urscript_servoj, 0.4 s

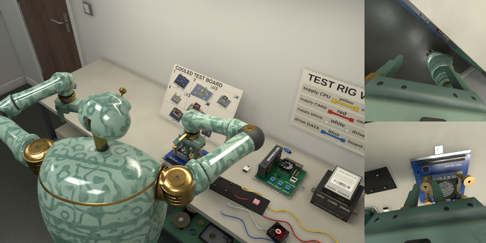R joints 107 43 -110 112 117 -89 113, 451 -187 933, 0 0 -100, 33 94 0, 32. L joints 104 73 -80 121 146 -129 95, 396 340 1064, 0 0 -100, 0 -100 0, 110. Torso joints 309. Base. Camera -532 -437 1981, 73 22 -64, 27 -96 -2
servoj([1.8661, 0.7488, -1.9126, 1.9494, 2.0441, -1.5583, 1.9733]) # right
rq_move(181) # right
servoj([1.8132, 1.2721, -1.3907, 2.1035, 2.5462, -2.2479, 1.6567]) # left
rq_move(0) # left
set_torso([0.309])
set_base([0.000, 0.000, 0.0000])

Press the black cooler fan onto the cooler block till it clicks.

servoj([1.8689, 0.7491, -1.9100, 1.9478, 2.0500, -1.5623, 1.9709]) # right
rq_move(180) # right
set_base([0.000, 0.000, 0.0002])
